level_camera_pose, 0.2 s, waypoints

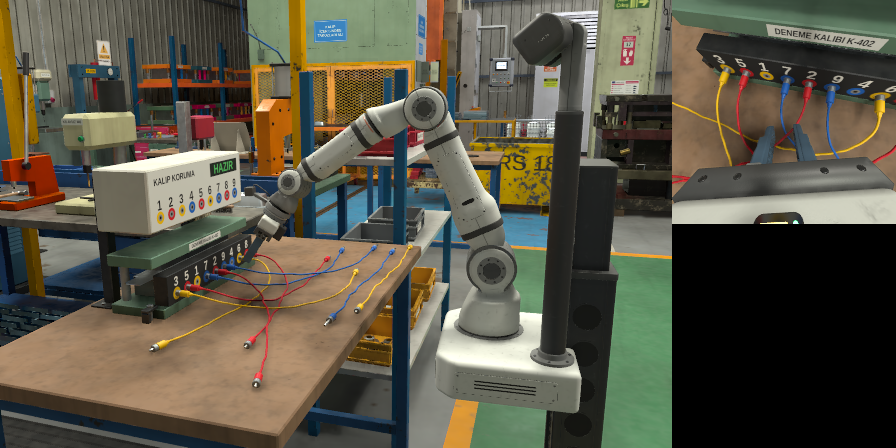R -229 412 1484, -55 84 1, 2 0 100, 26. Base. Camera 1381, 0 22 98, 100 1 0
R443603621445584501502500600026 B500500500

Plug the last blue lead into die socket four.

R449603616446584492486501599026
